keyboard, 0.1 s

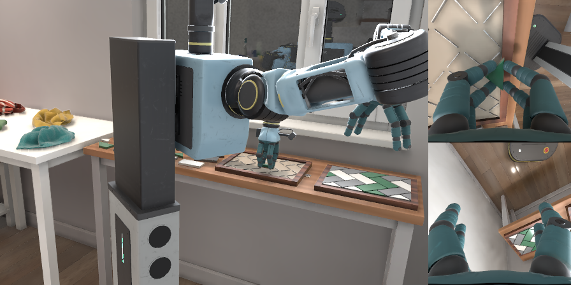R 388 231 873, 0 100 0, -54 0 84, 112, tips 19 -66 131, 19 66 131, -19 66 131, -19 -66 131. L 199 453 1289, -6 99 -12, -42 -14 -90, 8, tips 19 12 130, 19 -12 131, -19 -13 131, -19 12 130. Base. Camera 506, 1 28 96, 100 -3 0

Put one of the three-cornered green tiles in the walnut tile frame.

L> f4 x8
